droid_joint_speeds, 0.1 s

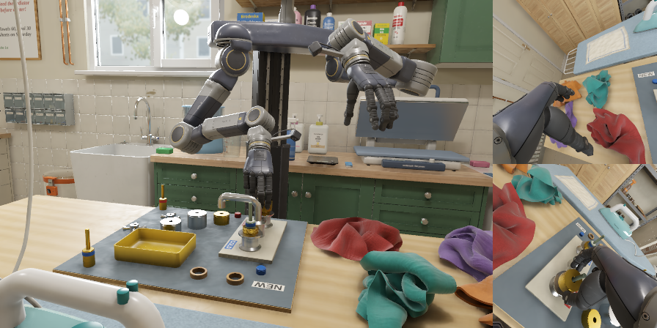R joints 91 28 -121 118 -6 -80 57, 400 -195 90, 1 1 -100, 95 -32 0, 49, tips 15 15 124, 24 79 125, 7 79 125, -10 40 66, -21 39 59. L joints 10 82 -73 86 45 -93 68, 546 -16 310, 0 0 -100, -100 0 0, 96, tips 15 12 123, 21 -106 124, 4 -106 125, -13 -107 122, -28 -104 102. Torso joints 721. Base. Camera 1223 -492 352, -94 28 -18, 28 96 3

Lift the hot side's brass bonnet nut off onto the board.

[-0.38, -0.97, 0.59, -0.35, -1.04, -0.71, 0.57, 0.64, 0.000, 0.080, 0.000, 0.000, -0.095, 0.000, 0.000, -0.080, 0.000, 0.000, 0.000, 0.000, 0.000, 0.000, 0.000, 0.00, 0.00, 0.00, 0.00, 0.00, -0.01, 0.01, 0.00, 0.000, 0.000, 0.000, 0.000, 0.000, 0.000, 0.000, 0.000, 0.000, 0.000, 0.000, 0.000, 0.000, 0.000, 0.000, 0.000, 0.000, 0.000, 0.00]
